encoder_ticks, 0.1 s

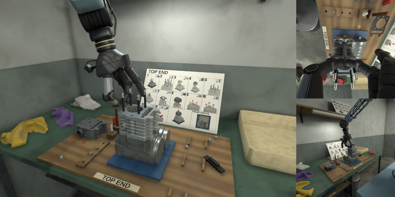R joints 54 26 64 117 -46 57 28, 624 -83 233, 8 -23 -97, 99 12 6, 0, tips 0 -14 158, 30 95 176, 0 9 160, -30 95 176. Torso joints 455. Base. Camera 204 -407 442, 82 45 -35, 48 -88 -1
2660,2344,2772,3374,1530,2698,2362,0,0,-14,158,30,95,176,0,9,160,-30,95,176,455,0,0,2048

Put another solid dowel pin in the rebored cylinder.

2659,2353,2773,3378,1518,2696,2374,0,0,-5,153,30,96,176,0,-5,152,-30,95,176,455,0,0,2048
